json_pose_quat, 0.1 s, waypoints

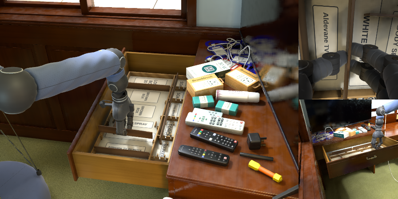R 760 -248 759, 0 12 -99, 32 94 11, 0, tips 0 -11 175, 15 9 177, -15 9 177. Base. Camera 808 -1457 1823, 4 79 -61, 99 -10 -7
{"arm": {"position": [0.760, -0.248, 0.759], "rotation": [0.008, -0.164, -0.985, -0.059], "gripper": 0.000, "thumb": [0.000, -0.011, 0.175], "index": [0.015, 0.009, 0.177], "middle": [-0.015, 0.009, 0.177]}, "base": [0.000, 0.000, 0.000]}

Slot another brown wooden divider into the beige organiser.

{"arm": {"position": [0.759, -0.249, 0.755], "rotation": [0.004, -0.163, -0.985, -0.058], "thumb": [0.000, 0.025, 0.151], "index": [0.015, -0.021, 0.160], "middle": [-0.015, -0.019, 0.161]}, "base": [0.000, 0.000, -0.001]}
